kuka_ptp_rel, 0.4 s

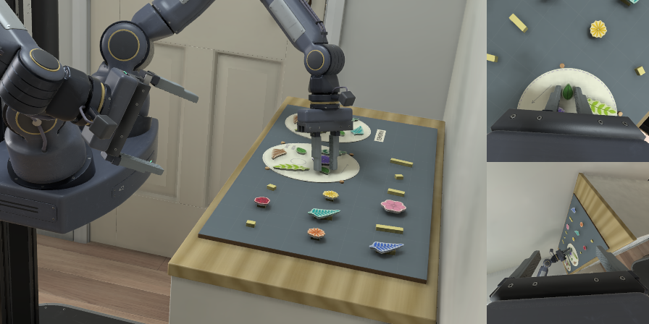R joints -32 -16 -72 114 40 62 159, 371 -343 247, 66 63 -42, -30 -29 -91, 110. L joints 14 42 20 94 -30 39 -34, 543 160 29, 17 -24 -95, -81 -58 0, 27. Torso joints 455. Base. Camera 724 -1320 653, -22 89 -39, 96 27 8

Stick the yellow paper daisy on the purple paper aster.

L: PTP_REL {A1 -2.44, A2 -2.29, A3 -0.91, A4 0.17, A5 0.65, A6 0.89, A7 4.23}
L: GRIP(40.7)
